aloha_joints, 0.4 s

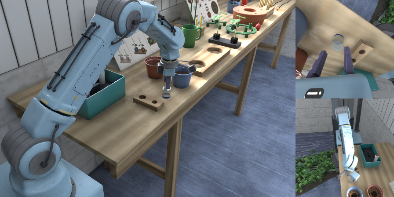R joints 11 42 12 85 -26 64 -144, 640 -34 68, -1 1 -100, -77 -64 0, 47. Torso joints 430. Base. Camera -174 -524 626, 68 49 -55, 59 -81 1
[0.185, 0.733, 0.203, 1.476, -0.458, 1.118, -2.514, 0.66, 0.430, 0.000, 0.000, 0.000]

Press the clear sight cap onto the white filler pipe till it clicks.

[0.181, 0.766, 0.201, 1.493, -0.451, 1.059, -2.484, 0.65, 0.430, 0.000, 0.000, 0.000]
